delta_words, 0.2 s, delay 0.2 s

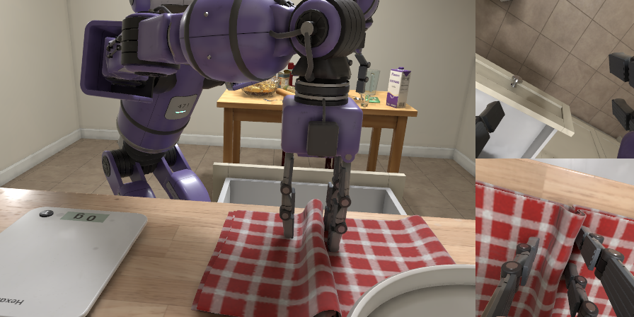R 104 257 491, 1 100 0, 99 -1 -10, 43. L 245 175 1020, 0 100 0, 78 0 63, 128. Camera 1191, 1 33 95, 100 -3 0

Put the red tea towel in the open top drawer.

R down 5 away 2 tipleft 1 close 16 L near 1
